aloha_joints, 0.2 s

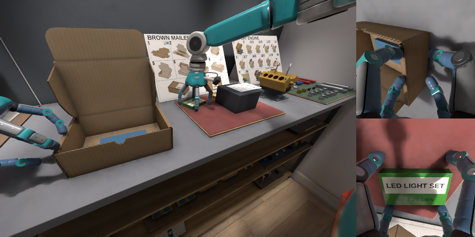R joints 67 63 -79 78 90 -71 -26, 518 -401 20, 0 0 -100, 59 81 0, 106, tips 0 -60 123, 60 0 123, 0 60 123, -60 0 123. L joints 52 32 -46 89 86 -77 -5, 453 46 70, -14 -58 -80, -55 72 -42, 51, tips 0 32 123, 32 0 123, 0 -32 123, -32 0 123. Torso joints 432. Base. Head -35 31. Camera 150 -52 247, 69 -49 -52, -58 -81 0
[0.914, 0.552, -0.808, 1.562, 1.501, -1.340, -0.093, 0.40, 0.000, 0.032, 0.123, 0.032, 0.000, 0.123, 0.000, -0.032, 0.123, -0.032, 0.000, 0.123, 1.164, 1.105, -1.384, 1.355, 1.575, -1.231, -0.452, 0.84, 0.000, -0.060, 0.123, 0.060, 0.000, 0.123, 0.000, 0.060, 0.123, -0.060, 0.000, 0.123, 0.432, 0.000, 0.000, 0.000, -0.619, 0.550]

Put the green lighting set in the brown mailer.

[0.912, 0.549, -0.817, 1.561, 1.487, -1.336, -0.091, 0.41, 0.000, 0.032, 0.123, 0.029, 0.000, 0.124, 0.000, -0.032, 0.123, -0.031, 0.000, 0.123, 1.164, 1.104, -1.384, 1.353, 1.575, -1.232, -0.454, 0.77, 0.000, -0.053, 0.123, 0.054, 0.000, 0.123, 0.000, 0.055, 0.123, -0.055, 0.000, 0.123, 0.431, 0.000, 0.000, 0.001, -0.616, 0.550]
